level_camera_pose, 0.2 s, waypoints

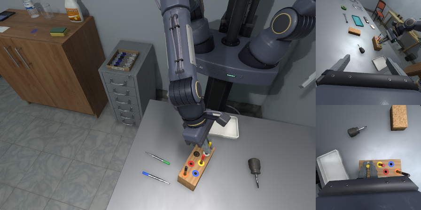R 141 539 284, 38 90 -24, -52 -1 -86, 7. L 461 412 368, -74 51 -45, -66 -36 66, 110. Camera 632, -3 75 66, 100 3 0
R535635321538590476448499414007 L615603342426551455434464566110

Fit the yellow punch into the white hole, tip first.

R535637321538590476448499414000 L615603342426550455434464566110
